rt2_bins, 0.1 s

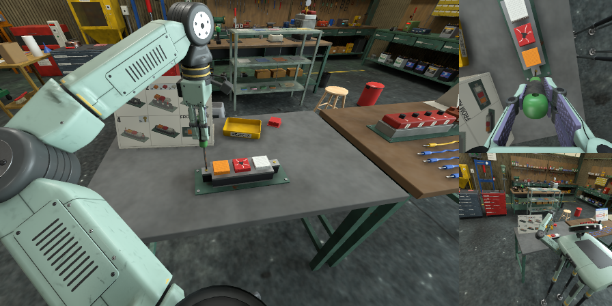R 679 19 220, 1 1 -100, -97 24 -1, 31. Base. Head -7 40. Camera 240 -10 497, 76 -9 -64, -11 -99 0

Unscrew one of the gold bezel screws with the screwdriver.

0 128 128 128 128 128 82 198 128 128 128 128 128
